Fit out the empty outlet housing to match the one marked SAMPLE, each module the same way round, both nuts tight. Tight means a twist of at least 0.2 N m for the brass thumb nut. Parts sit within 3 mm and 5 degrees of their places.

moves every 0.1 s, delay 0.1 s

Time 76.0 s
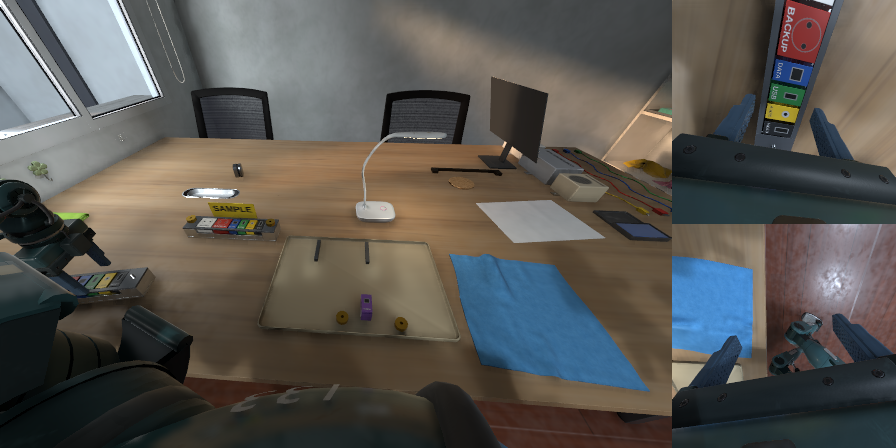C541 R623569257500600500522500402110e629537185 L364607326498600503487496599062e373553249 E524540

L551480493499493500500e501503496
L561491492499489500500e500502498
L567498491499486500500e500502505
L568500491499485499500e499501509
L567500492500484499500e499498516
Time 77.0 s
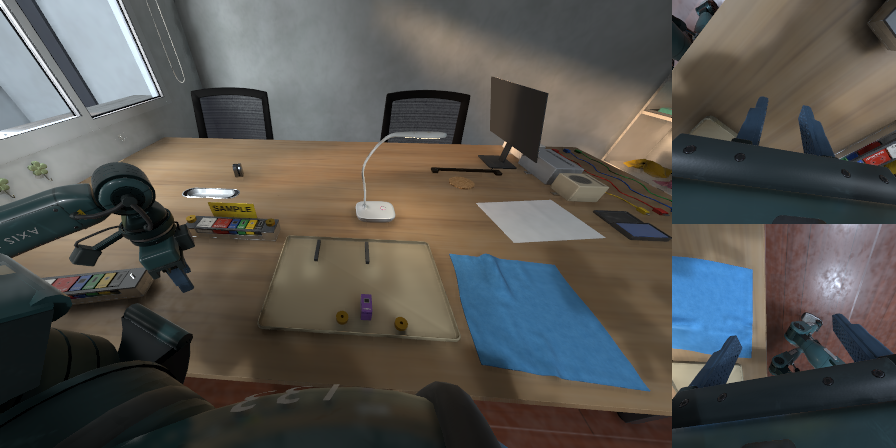C541 R623568257500600500522500402110e629537185 L427600317498600502443497582038e373551262 E524540

L567500492499484499500
L568500491500484499500
L568500491500483499500
L567500492500483499500e549478570
L568500492500484498500e560479565
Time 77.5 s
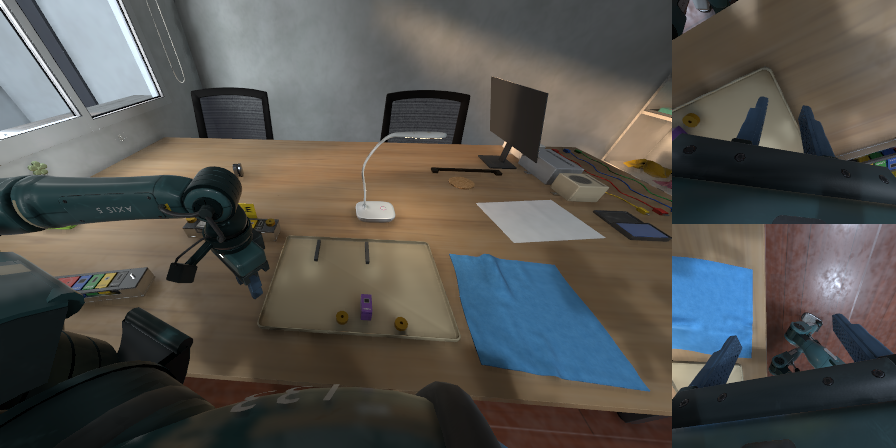C541 R623568257500600500522500402110e629537185 L462600312498600500422499563038e385542297 E524540

L568500492501485499500
L568502491500487499500
L567506492500490499500
L556512493500494498500
L541517495e548504515
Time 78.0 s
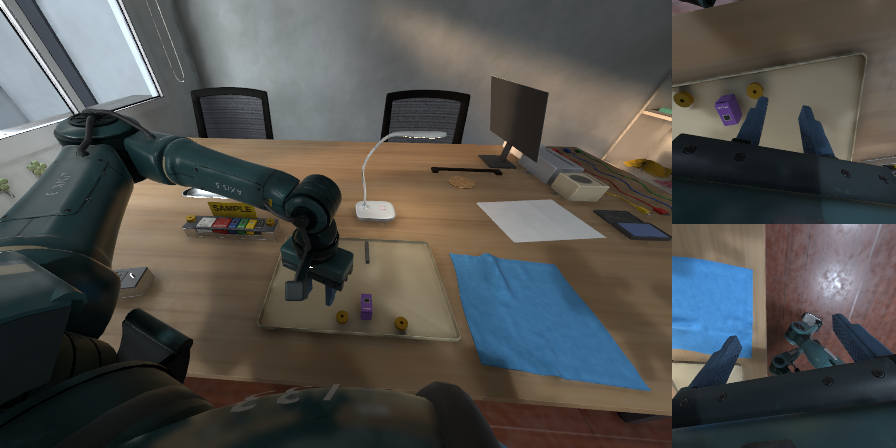C541 R623568257500600500522500402110e629537185 L496601307499600500410499544038e421534325 E524540

L525518498
L512515500
L503509500
L501503500
hold
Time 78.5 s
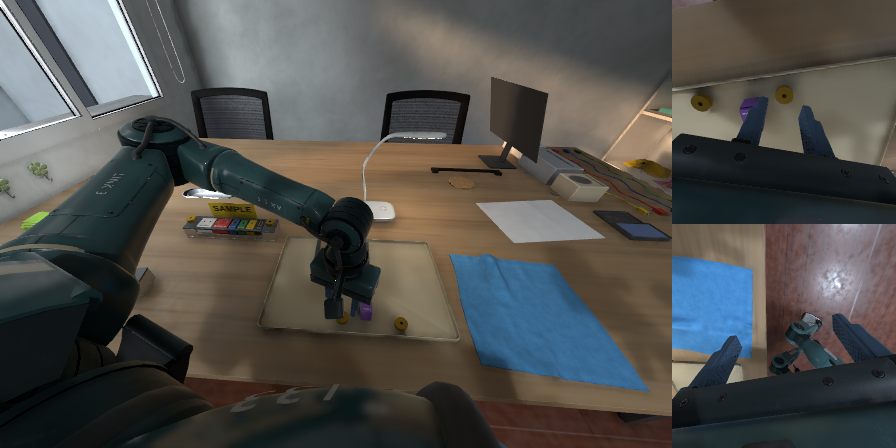C541 R623569257500600500522500402110e629537185 L504608306500600500410500543038e435537330 E524540

hold
L500509501
L500517501
L499522501500500501500
L499521501
L500519501
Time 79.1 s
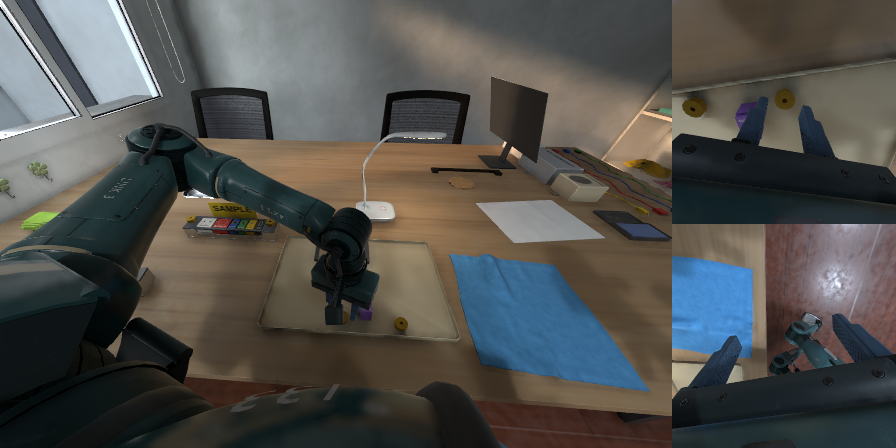C541 R623569257500600500522500402110e629537185 L505614306500600500410500543038e435540330 E524540

L500516500500500500462
L500509500
hold
L500500500
hold
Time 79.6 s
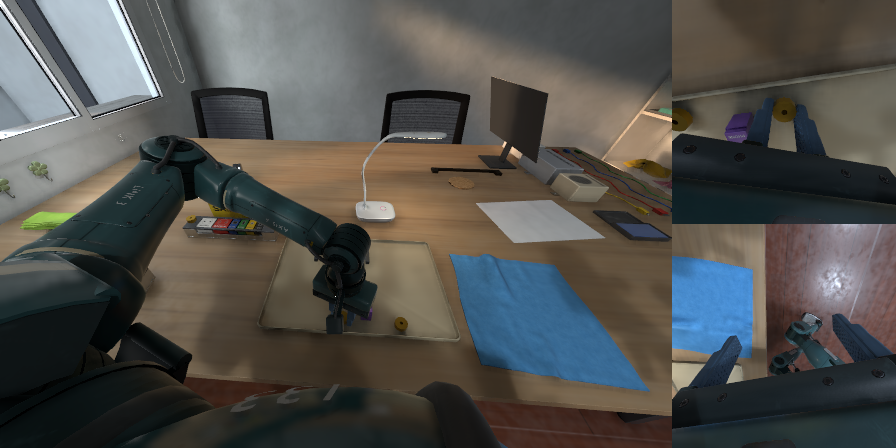C541 R623569257500600500522500402110e629537185 L505620306500600500410500543025e436544330 E524540

hold
R489504506500499500460 L500489500
R475509513500496500460 L500476500500498500500
R459514522500487500460 L498461505500491499500e489477497
R448518528500479500460 L493454510500482500500
R442520531500473500460 L485462523500468500500
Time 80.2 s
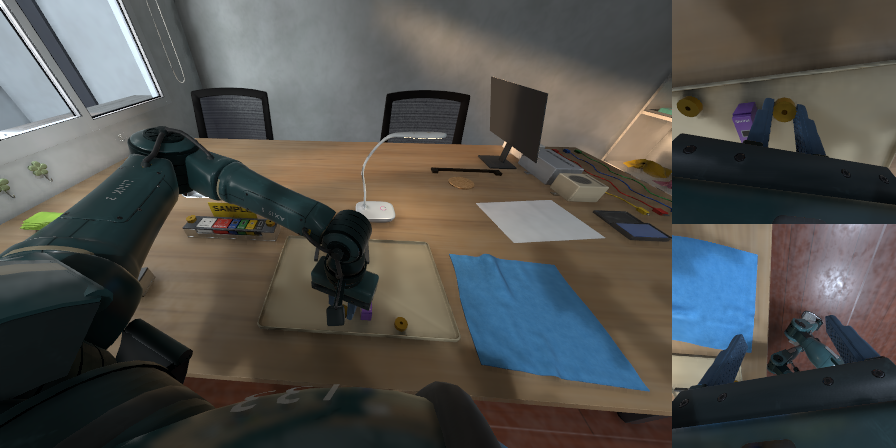C541 R614572262500600500530500405091e630534190 L504611307500600500408500538025e434539330 E524540

R440521532500470500460e501475551 L479477534500457500500
R439521532501468500465e496475558 L475489541500452500500
R438521532501468500500e490478565 L474493543500450500500
R440521532501468501500e485485567 L473497543500451500500
R440521533500468501500e478491571 L473498543500451500500
